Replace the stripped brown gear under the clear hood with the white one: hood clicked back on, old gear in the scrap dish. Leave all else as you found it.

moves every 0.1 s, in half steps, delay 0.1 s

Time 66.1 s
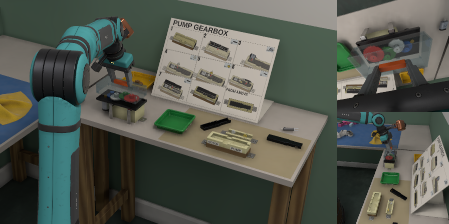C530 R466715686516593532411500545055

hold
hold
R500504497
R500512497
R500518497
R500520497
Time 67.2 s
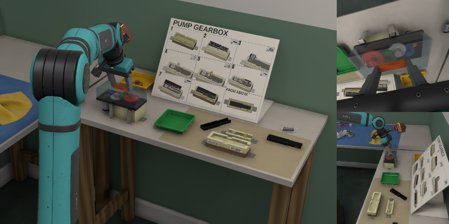C530 R466719686516593532411500545055

hold
hold
R501516499
R501508499
R500502497
R500496497
R500494497
hold
hold
hold
R500492497
hold
hold
R500496497
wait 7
R500496497500500500515
hold
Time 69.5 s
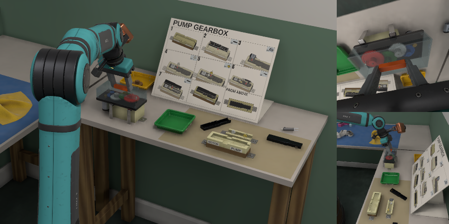C530 R466719686516593532411500545055

hold
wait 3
R500486497
R499470496
R497442492
R493420485500500500522
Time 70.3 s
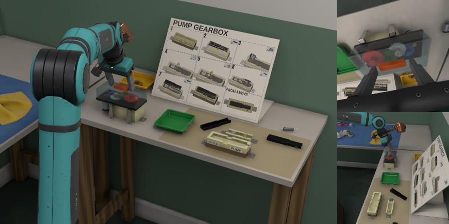C530 R466717686516593532411500545070

R484400465
R475392448500500500529
R468394435
R468408435500500500505
R475430448
